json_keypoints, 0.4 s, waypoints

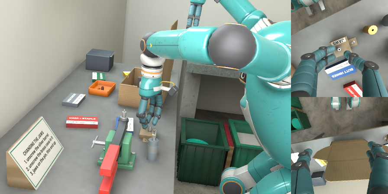R 364 -76 279, 0 0 -100, 0 100 0, 126, tips 0 -75 146, 12 74 147, -12 74 147. L 427 292 46, -3 -4 -100, 30 95 -5, 19, tips 0 19 146, 12 -17 147, -12 -17 146. Base. Camera 261 1222 480, 18 -92 -35, -97 -23 10
{"right": {"points": [364.2, -75.9, 399.3, 364.1, -148.8, 279.2, 364.4, -2.7, 279.3], "thumb": [0.0, -74.9, 145.6], "index": [11.5, 73.6, 146.7], "middle": [-11.5, 73.6, 146.7]}, "left": {"points": [431.2, 296.6, 165.9, 432.9, 310.2, 45.1, 421.5, 273.4, 47.0], "thumb": [0.0, 18.6, 145.6], "index": [11.5, -17.4, 146.7], "middle": [-11.5, -16.7, 146.2]}, "base": [0.0, 0.0, 0.000]}

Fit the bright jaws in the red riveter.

{"left": {"points": [428.7, 296.3, 149.8, 430.1, 304.9, 29.2, 421.5, 276.8, 30.7], "thumb": [0.0, 12.6, 145.5], "index": [11.5, -11.7, 146.6], "middle": [-11.5, -12.6, 146.2]}, "base": [-0.3, 0.2, 0.000]}
